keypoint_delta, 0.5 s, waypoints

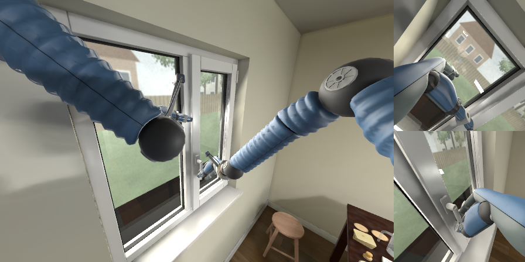R 27 496 703, -63 71 32, 45 0 89, 8, tips 26 62 197, 37 94 199, 6 96 199, -22 91 194. L -125 103 530, 26 18 95, 96 4 -27, 154, tips 26 17 196, 37 -167 199, 7 -168 200, -22 -169 194. Camera 1841, 0 30 96, 100 0 0

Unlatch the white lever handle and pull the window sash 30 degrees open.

R497490497541515542533504527t502520493i500488496m500493497r500500500 L498500499501500500501499500
